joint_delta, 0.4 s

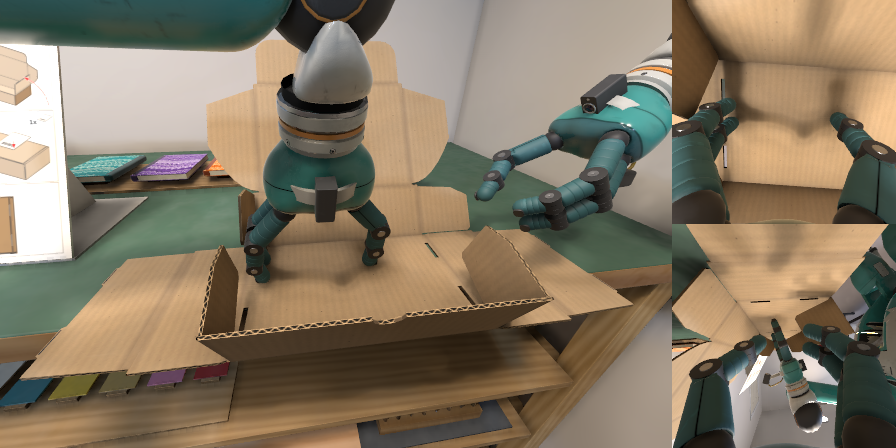R joints 30 47 2 96 -78 99 27, 417 -239 935, -7 79 -61, -100 -5 4, 40, tips 0 -28 145, 12 29 146, -12 29 146. L joints 85 25 -75 101 -120 91 2, 430 -33 870, 28 2 -96, -1 -100 -3, 104, tips 0 61 145, 12 -60 147, -12 -60 146. Torso joints 474. Base. Head -9 30. Camera 196 -14 1051, 86 -14 -50, -16 -99 0

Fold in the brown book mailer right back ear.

R671507433315428497472511t500494500i500504500m500505500 L495495492492494496504499t500502499i500501500m500504502 T499 B500500500 E501499
